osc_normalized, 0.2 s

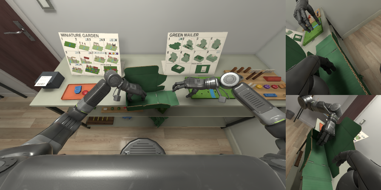R 406 -232 905, 10 33 -94, 28 90 34, 83, tips 15 -2 124, 24 96 125, 6 96 125, -10 41 66, -22 39 59. L 395 38 845, 0 -1 -100, -11 99 -1, 61, tips 15 -9 124, 24 -85 126, 6 -85 125, -10 -40 66, -21 -39 60. Base. Head 0 55. Camera 79 -1 1382, 55 0 -84, 0 -100 0

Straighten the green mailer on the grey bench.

[0.000, 0.000, 0.000, 0.000, 0.000, 0.000, -0.72, 0.000, 0.000, 0.000, 0.000, 0.000, 0.000, 0.000, 0.000, 0.000, 0.000, 0.000, 0.000, 0.000, 0.000, 0.000, -0.003, 0.001, -0.090, 0.000, 0.000, 0.000, -0.28, 0.000, 0.000, 0.000, 0.000, 0.000, 0.000, 0.000, 0.000, 0.000, 0.000, 0.000, 0.000, 0.000, 0.000, 0.000, 0.000, 0.000, 0.000, 0.000, 0.000]
